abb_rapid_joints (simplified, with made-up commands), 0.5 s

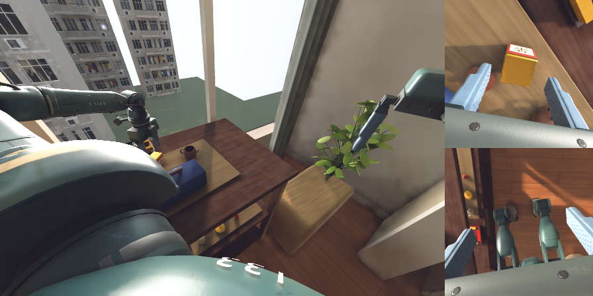R joints 123 19 -94 89 -59 97 -109, 415 -38 332, 0 0 -100, 0 -100 0, 110. L joints 56 113 -74 100 -80 72 -75, 243 606 96, 1 1 -100, 89 46 1, 66. Torso joints 355. Base. Head 43 39. Camera 92 58 494, 57 53 -63, 68 -73 0
T_ROB_R: MoveAbsJ [123.1,19.3,-94.0,89.2,-58.8,97.4,-109.1], v10, fine, tool0;
T_ROB_R: g_MoveTo 110.0;
T_ROB_L: MoveAbsJ [55.5,113.3,-74.0,100.0,-79.8,71.6,-75.3], v10, fine, tool0;
T_ROB_L: g_MoveTo 66.4;
Set_torso [354.5];
Set_base [0.0,0.0,0.0];
Set_head [43.0,39.0];

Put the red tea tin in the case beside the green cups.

T_ROB_L: MoveAbsJ [54.6,111.6,-76.4,99.5,-80.3,68.5,-75.0], v50, fine, tool0;
Set_base [0.0,-0.1,0.0];
